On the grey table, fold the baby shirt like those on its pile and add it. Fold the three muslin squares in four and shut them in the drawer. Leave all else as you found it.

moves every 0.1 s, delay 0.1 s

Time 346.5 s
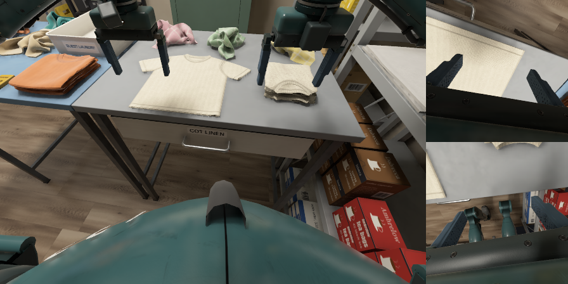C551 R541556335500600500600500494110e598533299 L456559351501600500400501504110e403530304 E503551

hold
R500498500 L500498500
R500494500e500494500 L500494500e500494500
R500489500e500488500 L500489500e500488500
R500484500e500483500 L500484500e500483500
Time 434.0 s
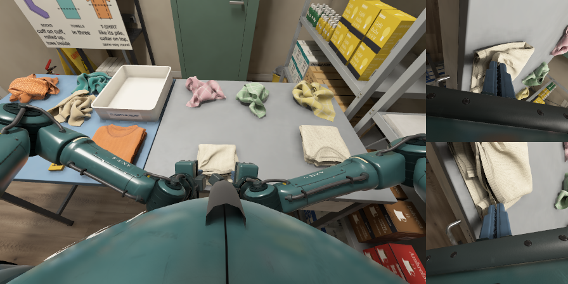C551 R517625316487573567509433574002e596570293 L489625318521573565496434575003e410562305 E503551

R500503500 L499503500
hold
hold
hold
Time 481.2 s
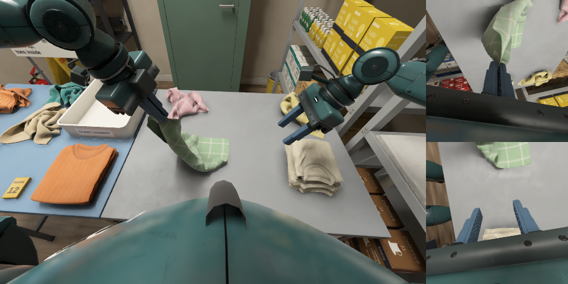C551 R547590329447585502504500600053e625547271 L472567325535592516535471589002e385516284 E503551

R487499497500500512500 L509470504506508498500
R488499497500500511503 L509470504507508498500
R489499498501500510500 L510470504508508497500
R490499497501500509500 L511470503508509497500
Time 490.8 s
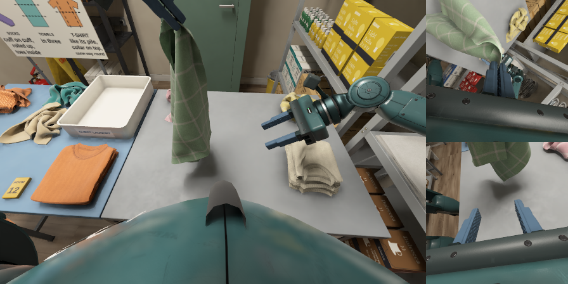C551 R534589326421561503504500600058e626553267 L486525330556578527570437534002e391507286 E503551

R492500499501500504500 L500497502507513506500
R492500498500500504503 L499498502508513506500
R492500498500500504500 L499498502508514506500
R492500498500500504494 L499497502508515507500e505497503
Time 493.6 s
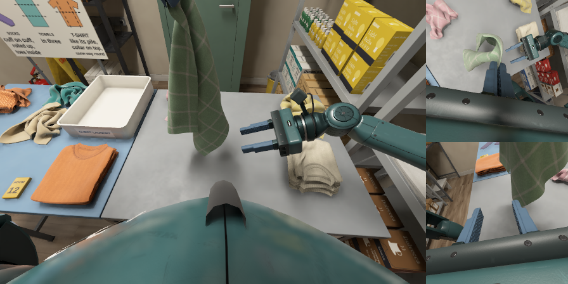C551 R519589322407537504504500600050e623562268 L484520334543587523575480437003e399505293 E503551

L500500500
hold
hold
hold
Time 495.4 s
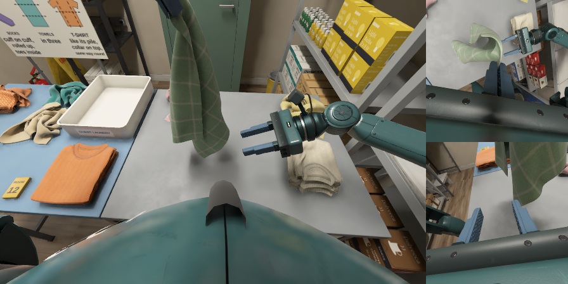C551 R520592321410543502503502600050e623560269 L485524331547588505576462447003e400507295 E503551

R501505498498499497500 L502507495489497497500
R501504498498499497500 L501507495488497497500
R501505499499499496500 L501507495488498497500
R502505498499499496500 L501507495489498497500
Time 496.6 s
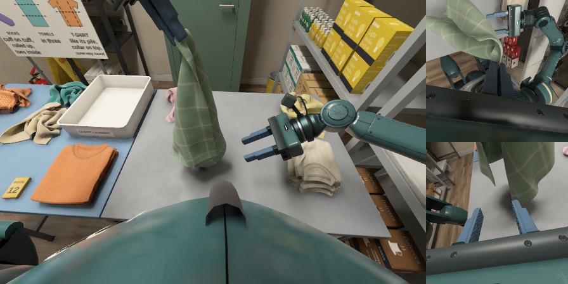C551 R521597320415553496500507600050e622559271 L487531326556580477575439473003e399514298 E503551

R500500500 L500500500
hold
hold
hold
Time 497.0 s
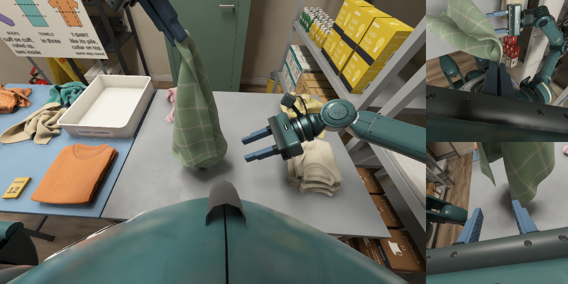C551 R521597320415553496500508600050e622559271 L487531326556580477575439473003e399515298 E503551

hold
hold
hold
hold
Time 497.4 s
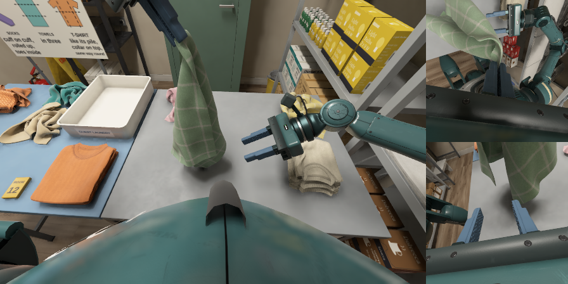C551 R521597320415553496500508600050e622559271 L487531326556580477575439473003e399515298 E503551

hold
hold
hold
hold
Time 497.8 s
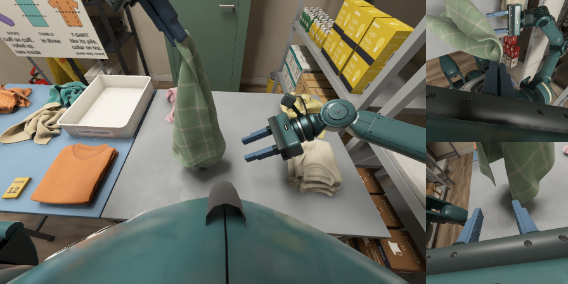C551 R521597320415553496500508600050e622559271 L487531326556580477575439473003e399515298 E503551

hold
hold
hold
hold
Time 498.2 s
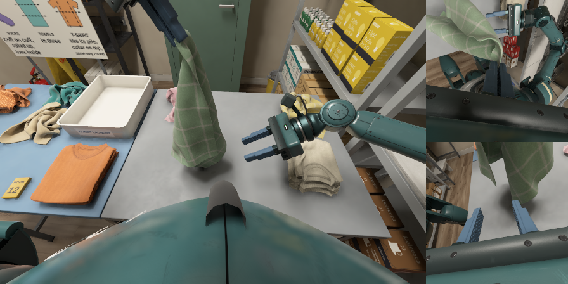C551 R521597320415553496500508600050e622559271 L487531326556580477575439473003e399515298 E503551

hold
hold
hold
hold
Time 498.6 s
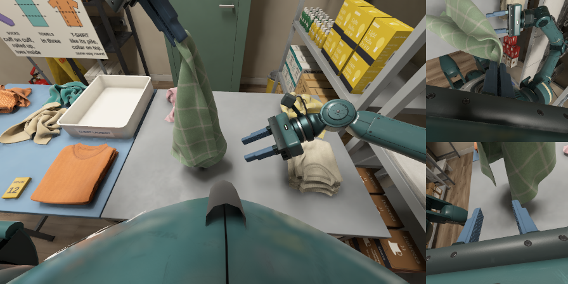C551 R521597320415553496500508600050e622559271 L487531326556580477575439473003e399515298 E503551

hold
hold
hold
hold
hold
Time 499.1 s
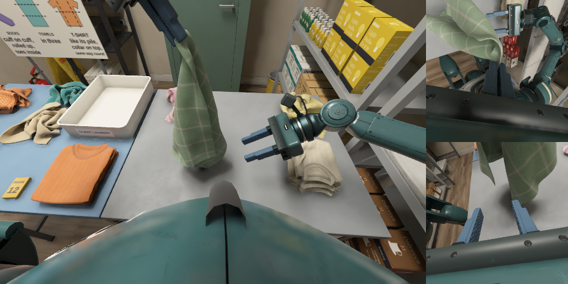C551 R521597320415553496500508600050e622559271 L487531326556580477575439473003e399515298 E503551

hold
hold
hold
hold
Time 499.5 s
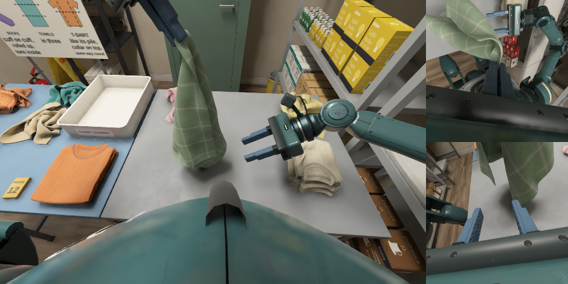C551 R521597320415553496500508600050e622559271 L487531326556580477575439473003e399515298 E503551

hold
hold
hold
hold
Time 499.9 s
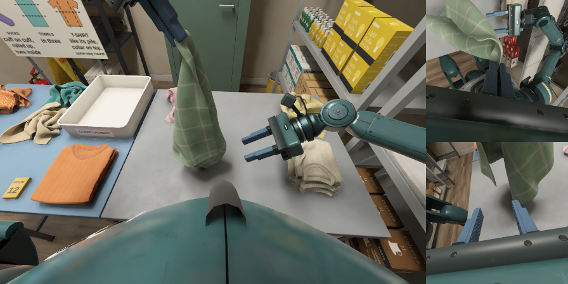C551 R521597320415553496500508600050e622559271 L487531326556580477575439473003e399515298 E503551

hold
hold
hold
hold
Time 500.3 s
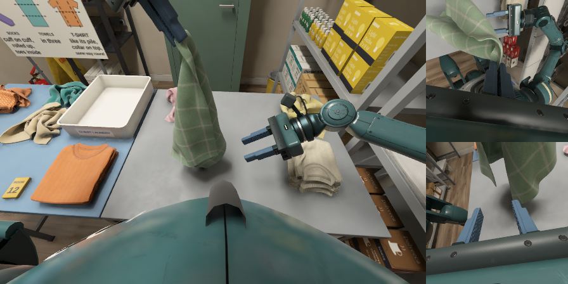C551 R521597320415553496500508600050e622559271 L487531326556580477575439473003e399515298 E503551

hold
hold
hold
hold
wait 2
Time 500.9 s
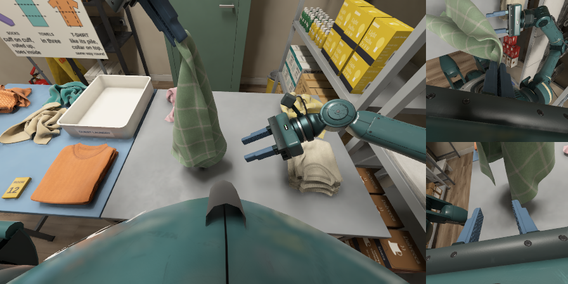C551 R521597320415553496500508600050e622559271 L487531326556580477575439473003e399515298 E503551

hold
R496500501501495501503
R491499502502490501497
R488498503503487502500
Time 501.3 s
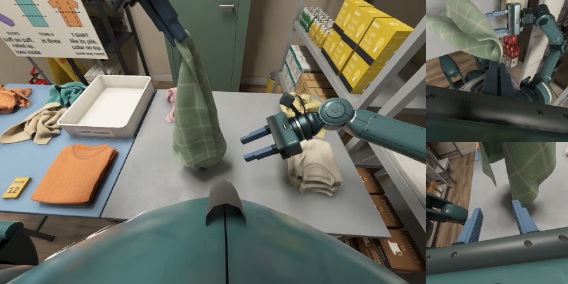C551 R519596320415552489491506599047e620560274 L487531326556580477575440473003e399515298 E503551

R487497504503485502496
R486498504503485502500
R484498504503486502500e480503522
R484499503502489501500
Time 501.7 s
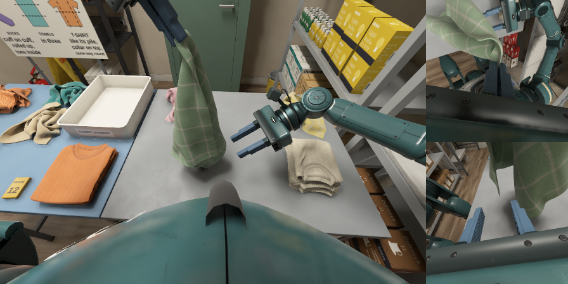C551 R513596322418550473469501595046e612564283 L487531326556580477575440473003e399515298 E503551

R484499502501493501500
R485501499501496500500
R484502497501499500503
R483504495
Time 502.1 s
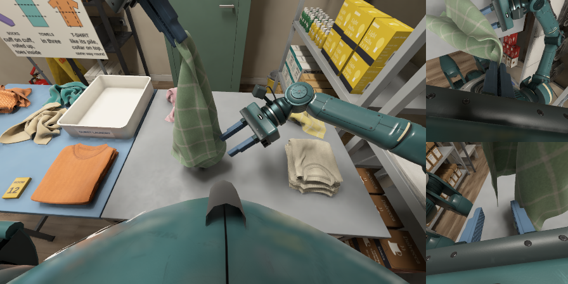C551 R507596322419550469464500593048e606565288 L487531326556580477575440473003e399515298 E503551

R482505494500500500497
R483506493
R484506493
R487505494e495501504
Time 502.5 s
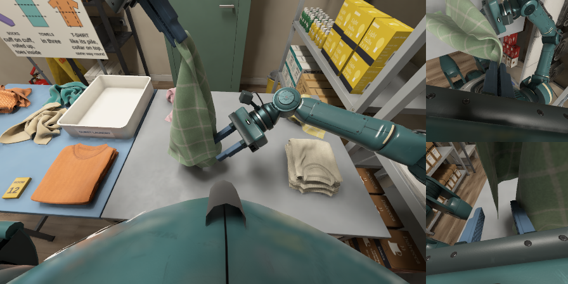C551 R498599318419550469464500593045e603567290 L487531326556580477575439473003e399515298 E503551

R489504495
hold
R498501499
hold
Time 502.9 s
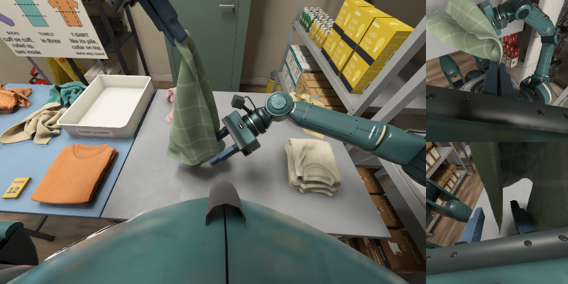C551 R496599318419550469464500593045e602567291 L487531326556580477575439473003e399515298 E503551

hold
hold
hold
hold
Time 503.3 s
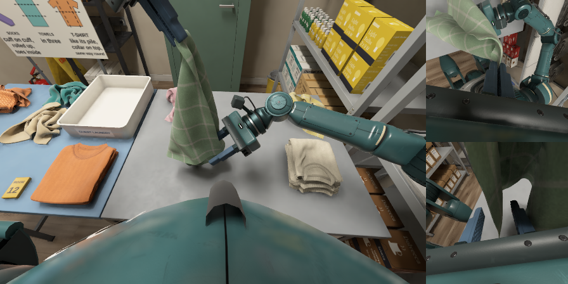C551 R496599318419550469464500593045e602567291 L487531326556580477575439473003e399515298 E503551

hold
hold
hold
hold
